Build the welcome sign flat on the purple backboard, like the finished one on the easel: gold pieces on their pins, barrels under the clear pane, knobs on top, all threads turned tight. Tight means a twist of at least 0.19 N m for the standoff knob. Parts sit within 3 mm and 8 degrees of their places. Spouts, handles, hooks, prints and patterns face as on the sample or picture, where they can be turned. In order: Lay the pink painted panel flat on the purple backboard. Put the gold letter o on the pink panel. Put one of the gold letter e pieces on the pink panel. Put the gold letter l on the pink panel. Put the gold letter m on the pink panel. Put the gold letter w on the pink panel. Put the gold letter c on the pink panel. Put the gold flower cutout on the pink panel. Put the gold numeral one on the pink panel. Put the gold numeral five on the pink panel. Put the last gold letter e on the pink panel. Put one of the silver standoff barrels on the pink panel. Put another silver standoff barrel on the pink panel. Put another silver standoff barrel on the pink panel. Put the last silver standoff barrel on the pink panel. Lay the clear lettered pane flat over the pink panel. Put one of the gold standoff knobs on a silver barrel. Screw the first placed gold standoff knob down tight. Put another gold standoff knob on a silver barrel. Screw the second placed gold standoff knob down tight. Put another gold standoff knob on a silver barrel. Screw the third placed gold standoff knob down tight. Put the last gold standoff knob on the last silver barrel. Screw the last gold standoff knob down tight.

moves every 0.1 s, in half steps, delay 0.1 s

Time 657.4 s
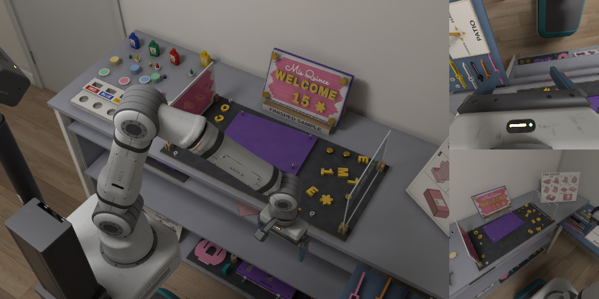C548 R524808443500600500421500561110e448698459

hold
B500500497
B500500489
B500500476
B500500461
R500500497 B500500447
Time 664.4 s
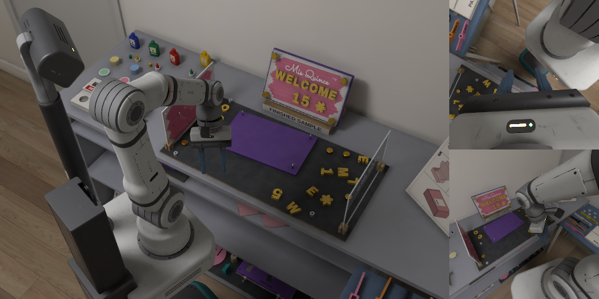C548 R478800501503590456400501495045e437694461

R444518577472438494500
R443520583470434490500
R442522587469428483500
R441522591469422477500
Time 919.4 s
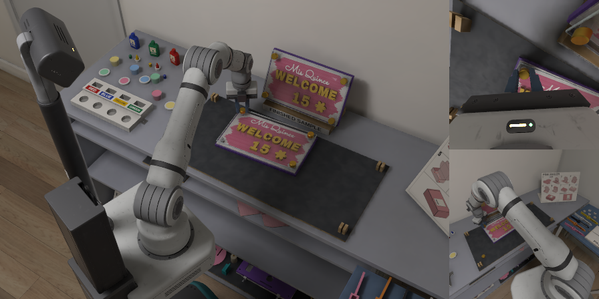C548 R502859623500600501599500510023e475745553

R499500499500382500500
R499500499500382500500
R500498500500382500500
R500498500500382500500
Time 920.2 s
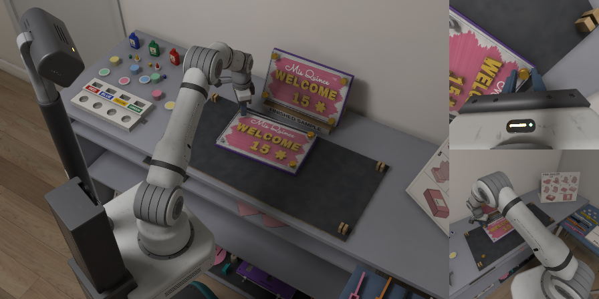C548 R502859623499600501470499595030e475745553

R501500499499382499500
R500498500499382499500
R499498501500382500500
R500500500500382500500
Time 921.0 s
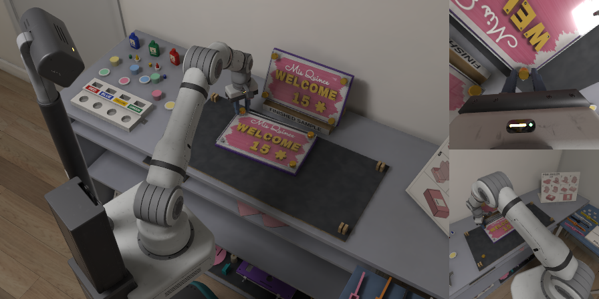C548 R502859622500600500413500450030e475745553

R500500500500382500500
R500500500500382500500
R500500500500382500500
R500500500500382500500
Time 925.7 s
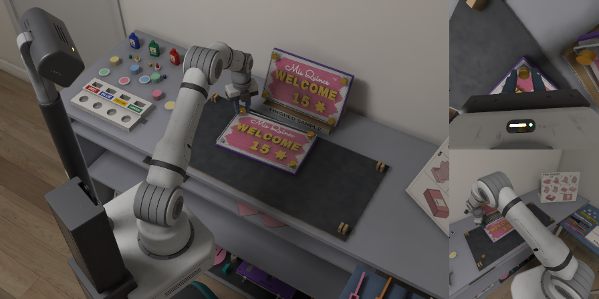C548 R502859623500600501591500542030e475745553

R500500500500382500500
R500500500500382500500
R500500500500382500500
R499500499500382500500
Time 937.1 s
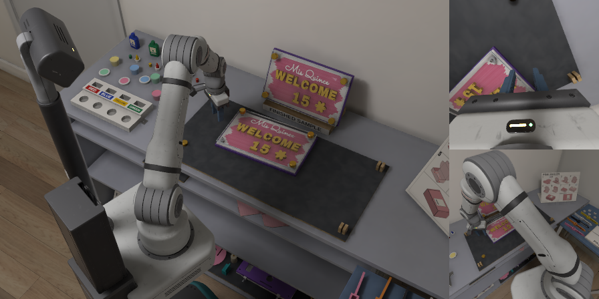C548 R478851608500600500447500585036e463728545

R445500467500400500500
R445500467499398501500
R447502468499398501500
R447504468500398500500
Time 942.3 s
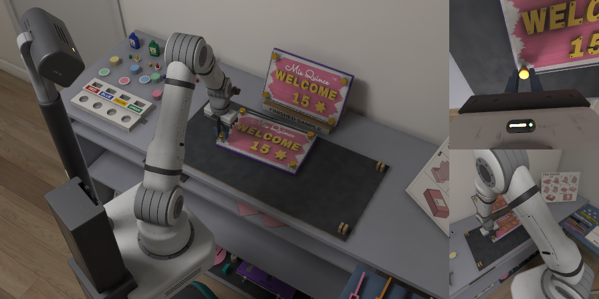C548 R483856589500600500583500444022e466722538

hold
R500500500
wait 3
R499502499
R499506499
R499508499
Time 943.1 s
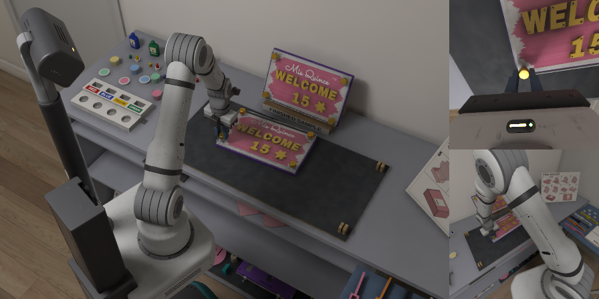C548 R483857588500600500583500444022e466723538

R500506500
R499506499
R499508499
hold
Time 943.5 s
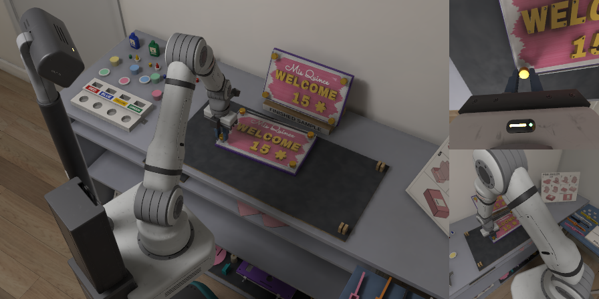C548 R483858588500600500583500444022e466723539

hold
R500506500
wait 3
R499506499
hold
hold
R501506499
hold
R500506500
hold
hold
R500498500
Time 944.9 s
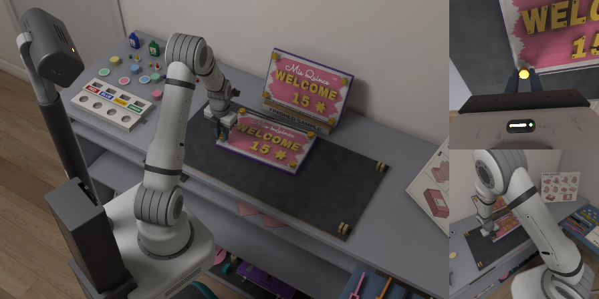C548 R483858588500600500583500444022e466723539

R500492500
hold
hold
hold
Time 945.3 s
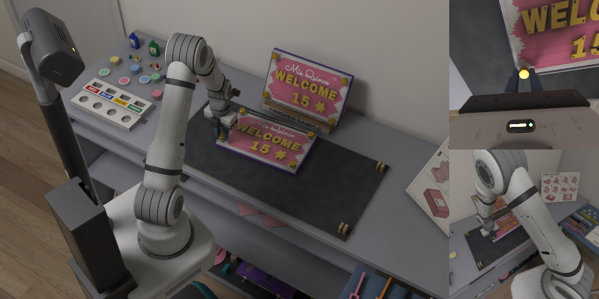C548 R483858588499600500583501444022e466723539

hold
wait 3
R499502499
R497504497
R497504497
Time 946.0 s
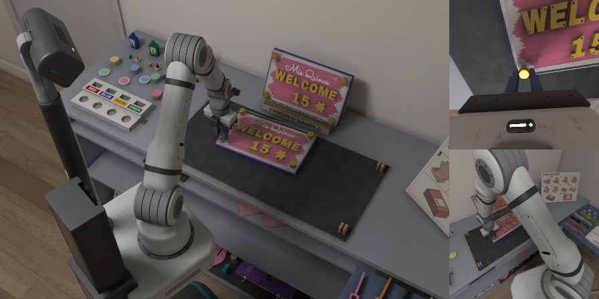C548 R483857588500600500583500444022e466723538

R500504497
R500506497
R500508497
R499506499
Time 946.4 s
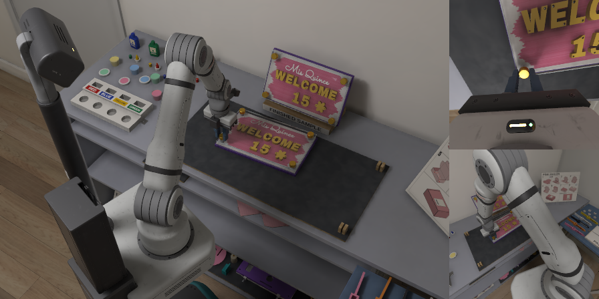C548 R483858588500600501583501444022e466723539

hold
hold
R500506500
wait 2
R497506500
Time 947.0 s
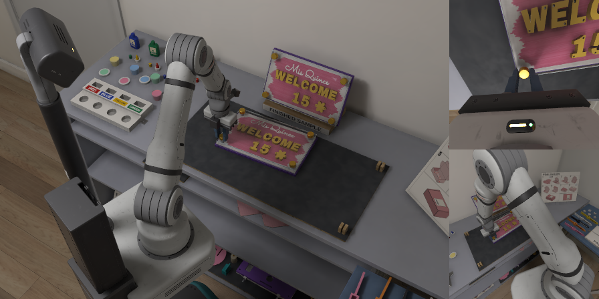C548 R483858588500600500583501444022e466723539

R499506499
hold
R500506497
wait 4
R499498499
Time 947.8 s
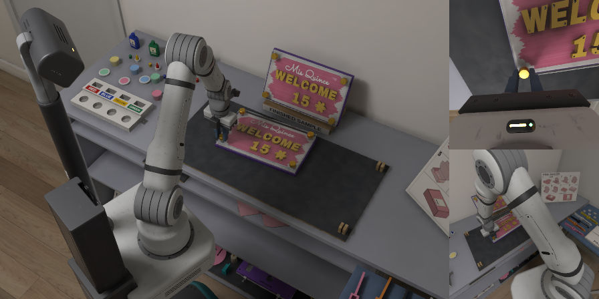C548 R483858588500600501583501444022e466723539

R499492499
hold
hold
hold
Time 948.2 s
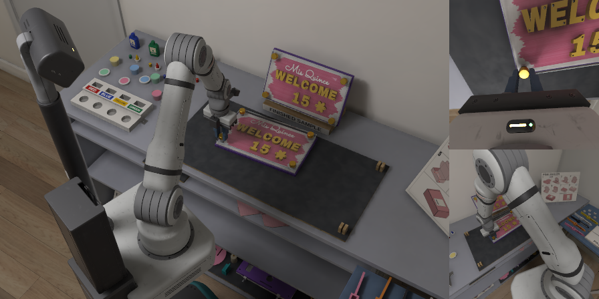C548 R482857588500600500583500444022e466723538

hold
hold
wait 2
R501500501504498499500
R501502501507498496500
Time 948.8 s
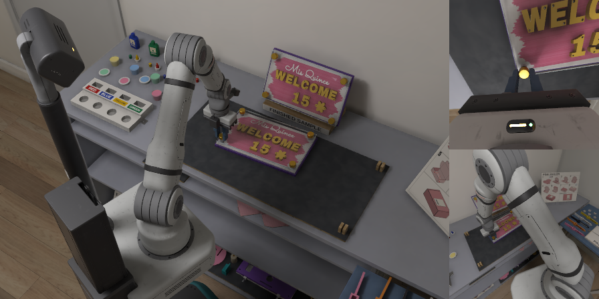C548 R482857588500600501583501444022e466723538

R500504500506500497500
R500506500
R500506500
R500506500
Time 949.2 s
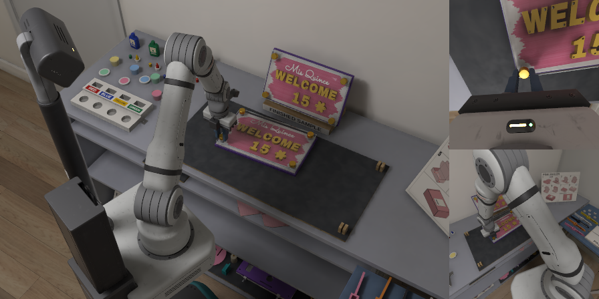C548 R483858588501600504583501444022e466722538

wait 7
R499506499
R500506497
R501506499
hold
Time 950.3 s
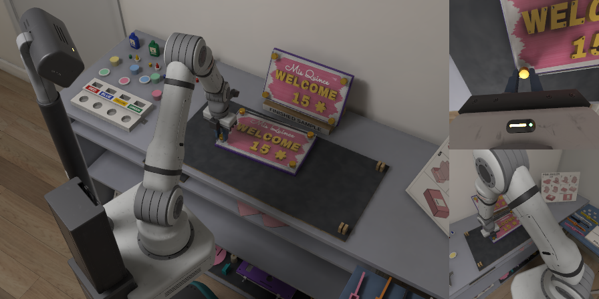C548 R483858588501600504583501444022e466722538

R500506500
hold
hold
R500498500
R500492500
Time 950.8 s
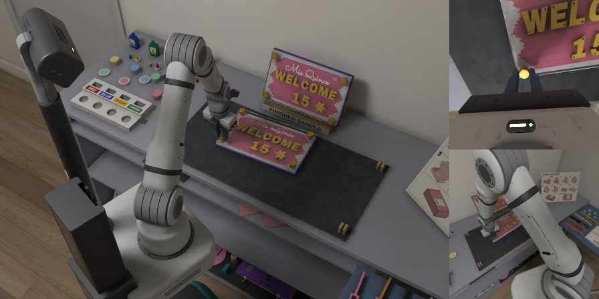C548 R483858588501600504583501444022e466722538

hold
hold
hold
hold
hold
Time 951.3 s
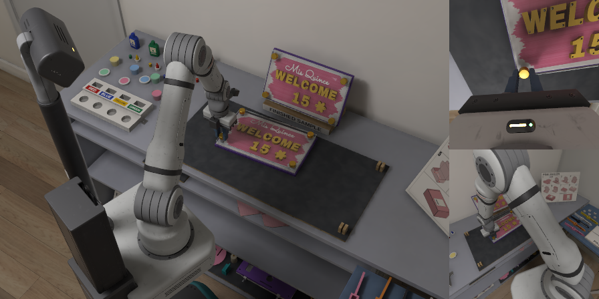C548 R483857588501600504583501444022e466722537

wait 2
R499500499501500499500
R497502497504500499500
R497504497
R500506497
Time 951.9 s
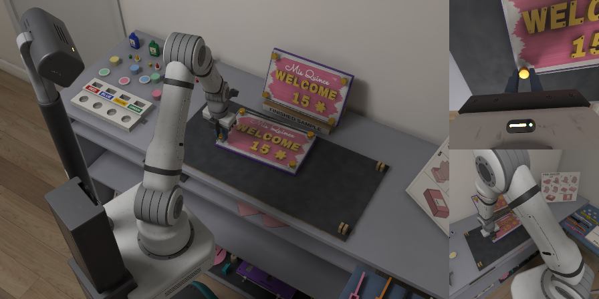C548 R482857588502600506583502444022e465721537

R500506500
R500508500
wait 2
R500502500
R500496500
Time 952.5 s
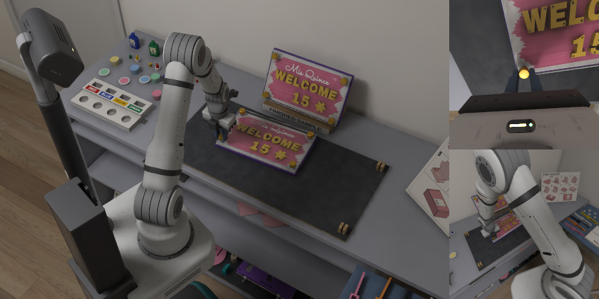C548 R482857588502600506583502444022e465721537

hold
hold
hold
hold
hold
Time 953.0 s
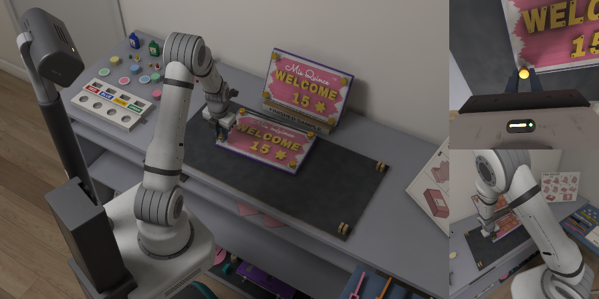C548 R482857588502600506583502444022e465721537

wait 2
R501500499501500499500
R503502500503500497500
R503504500503500497500
R500506500
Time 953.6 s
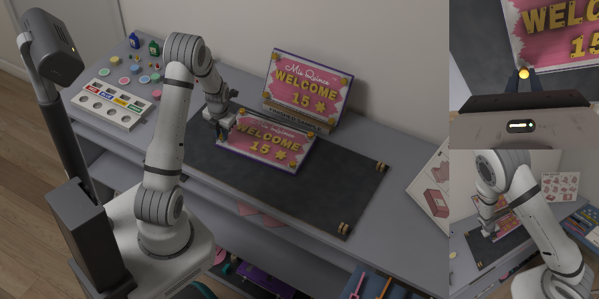C548 R483857588503600507583501444022e465721537

R500506500
R500508497
hold
hold
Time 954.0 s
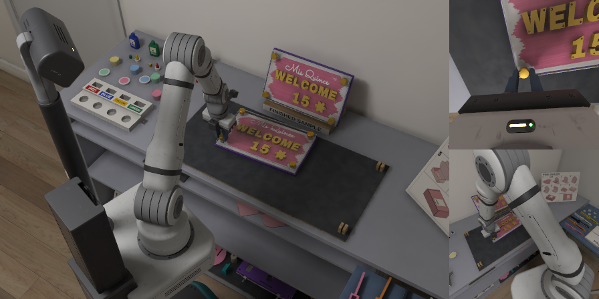C548 R483858588504600508583501444022e465721537

R500506500
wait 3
R499506499
hold
R500506497
hold
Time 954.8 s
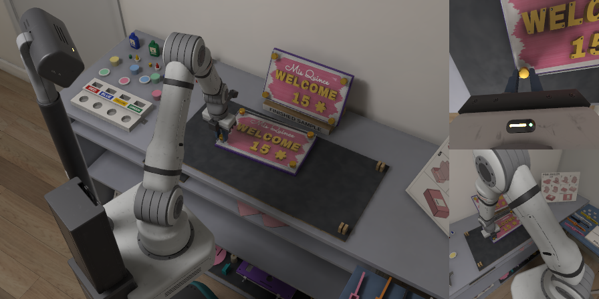C548 R483858588504600508583501444022e465721537

hold
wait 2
R500498500
R500492500
R500492500
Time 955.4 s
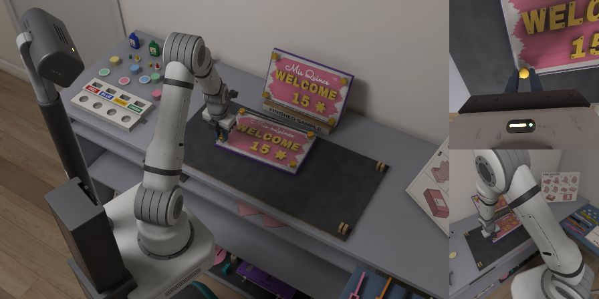C548 R483858588504600508583501444022e465721537

hold
hold
hold
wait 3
R497500500503500500500
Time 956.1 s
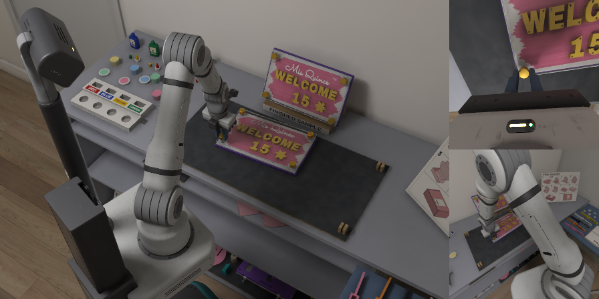C548 R483857588503600507583501444022e465721536

R497502500506500497500
R497504500
R499504501
R500506500
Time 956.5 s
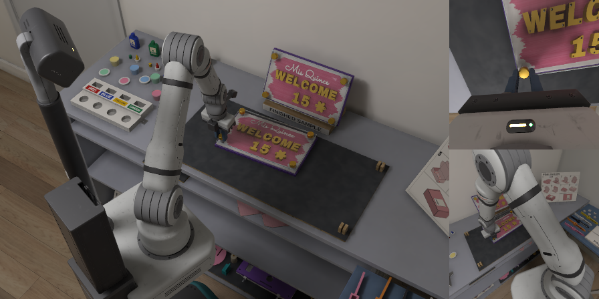C548 R482857588505599510583502444022e465720536

R500508500
hold
hold
R500500500
R500496500
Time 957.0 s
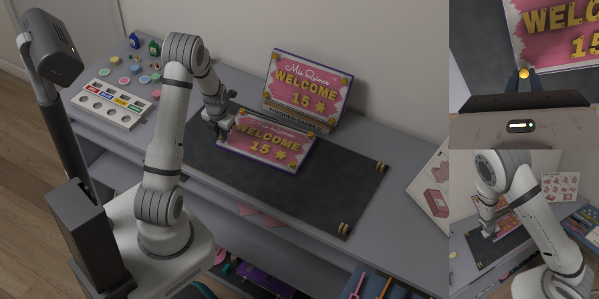C548 R482857588505599510583502444022e465720536

R500494500
hold
hold
hold
hold
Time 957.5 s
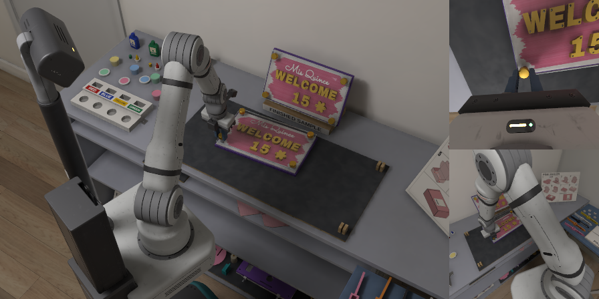C548 R482857588505599510583502444022e464720536

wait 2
R504502501503500500500
R506504503506500497500
R503504500
R500504500
R500506500
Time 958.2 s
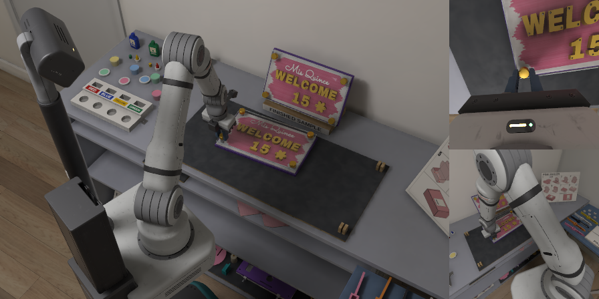C548 R483857588506599512583502444022e465720536

R500508500
hold
hold
R500502500
R500496500
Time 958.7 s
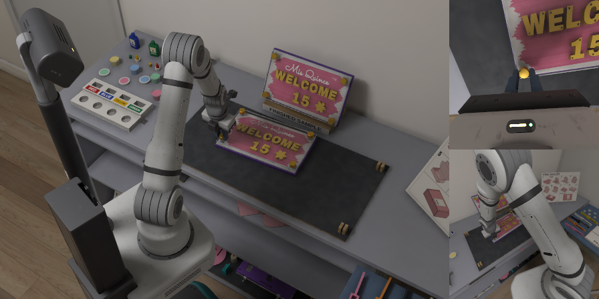C548 R483857588506599512583502444022e465720536

R500494500
R499496499
hold
hold
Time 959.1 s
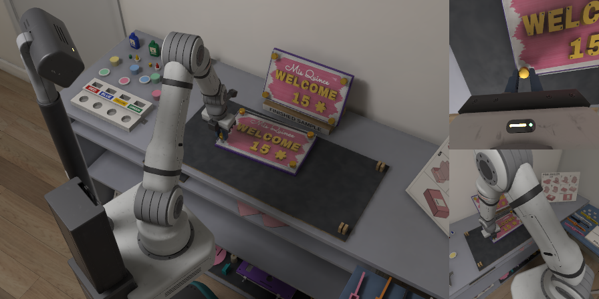C548 R483857588506599512583502444022e465720536

R500500500
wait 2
R497502497
R496504493503500500500
R497504494
R499504499
